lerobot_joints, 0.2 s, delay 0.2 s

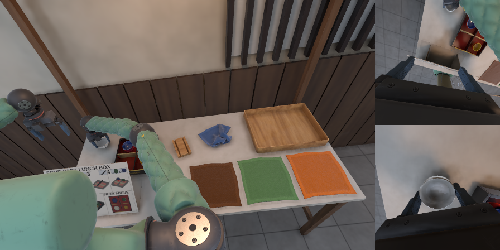R joints 74 -14 -99 38 -96 74 -146, 892 291 845, 0 0 -100, 35 -94 0, 77. L joints 94 63 -83 120 96 -98 57, 656 322 1230, 0 0 -100, 0 -100 0, 110. Torso joints 797. Base. Camera -28 -251 1878, 67 -3 -74, -16 -98 -10
{"right_j1.pos": 74.0, "right_j2.pos": -13.6, "right_j3.pos": -99.0, "right_j4.pos": 38.1, "right_j5.pos": -96.2, "right_j6.pos": 74.1, "right_j7.pos": -146.5, "right_grip.pos": 70, "left_j1.pos": 94.3, "left_j2.pos": 63.5, "left_j3.pos": -83.3, "left_j4.pos": 120.2, "left_j5.pos": 96.5, "left_j6.pos": -98.0, "left_j7.pos": 57.3, "left_grip.pos": 100, "t1.pos": 797.4, "forward.pos": 0.0, "left.pos": 0.0, "turn_left.pos": 0.0}

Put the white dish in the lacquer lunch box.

{"right_j1.pos": 78.2, "right_j2.pos": -6.3, "right_j3.pos": -98.4, "right_j4.pos": 53.7, "right_j5.pos": -95.9, "right_j6.pos": 76.8, "right_j7.pos": -140.6, "right_grip.pos": 66, "left_j1.pos": 94.3, "left_j2.pos": 63.5, "left_j3.pos": -83.3, "left_j4.pos": 120.2, "left_j5.pos": 96.5, "left_j6.pos": -98.1, "left_j7.pos": 57.3, "left_grip.pos": 100, "t1.pos": 797.2, "forward.pos": 0.0, "left.pos": 0.0, "turn_left.pos": 0.0}
